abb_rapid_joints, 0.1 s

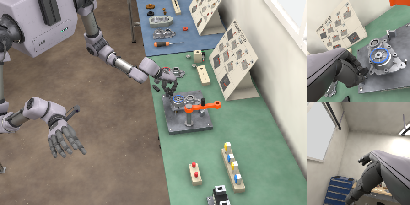R joints 2 25 129 146 50 -109, 569 -331 465, 88 -15 -44, 32 -50 80, 96, tips 15 -12 123, 26 105 124, 5 106 125, -16 106 122, -40 102 103. L joints -15 12 97 -25 -68 73, 351 431 87, -1 2 -100, -48 -88 -1, 14, tips 15 -32 124, 22 -61 126, 5 -61 125, -12 -42 56, -28 -39 51. Torso joints 681. Base. Camera 1291 -741 1333, -50 56 -66, 78 62 -7
T_ROB_R: MoveAbsJ [2.1,25.2,128.9,146.2,50.0,-108.8], vmax, fine, tool0;
T_ROB_R: g_MoveTo 96.0;
T_ROB_R: Set_thumb [15.0,-12.1,123.1];
T_ROB_R: Set_index [25.9,105.4,124.4];
T_ROB_R: Set_middle [5.0,106.3,125.3];
T_ROB_R: Set_ring [-16.1,106.2,121.7];
T_ROB_R: Set_little [-39.7,102.0,103.2];
T_ROB_L: MoveAbsJ [-15.0,12.0,96.6,-24.7,-67.5,72.6], vmax, fine, tool0;
T_ROB_L: g_MoveTo 14.2;
T_ROB_L: Set_thumb [15.1,-32.1,123.9];
T_ROB_L: Set_index [21.7,-61.4,125.6];
T_ROB_L: Set_middle [5.0,-61.2,125.2];
T_ROB_L: Set_ring [-11.7,-41.9,56.2];
T_ROB_L: Set_little [-27.6,-39.4,51.3];
Set_torso [681.0];
Set_base [0.0,0.0,0.0];

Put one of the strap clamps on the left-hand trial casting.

T_ROB_L: MoveAbsJ [-14.9,11.8,95.5,-25.0,-66.7,73.0], vmax, fine, tool0;
T_ROB_L: g_MoveTo 0.4;
T_ROB_L: Set_thumb [17.9,-55.5,115.1];
T_ROB_L: Set_index [20.7,-48.0,121.1];
T_ROB_L: Set_middle [5.0,-48.9,119.9];
T_ROB_L: Set_ring [-11.5,-41.1,56.6];
T_ROB_L: Set_little [-27.2,-39.1,52.0];
Set_base [0.0,0.1,0.0];
